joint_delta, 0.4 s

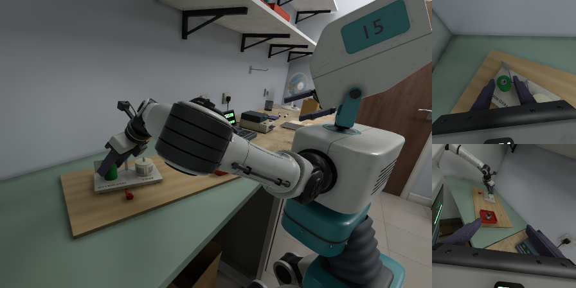R joints 59 50 13 141 -71 90 6, 310 -137 260, 51 79 -34, 85 -41 33, 128. L joints -1 116 -1 108 -99 57 60, 503 540 68, 54 32 -78, 52 -85 1, 53. Torso joints 206. Base. Camera -146 669 402, 71 -61 -36, -62 -78 9

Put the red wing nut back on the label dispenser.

R504501497498500500501500 L566539536425722646295495 T499 B500500500
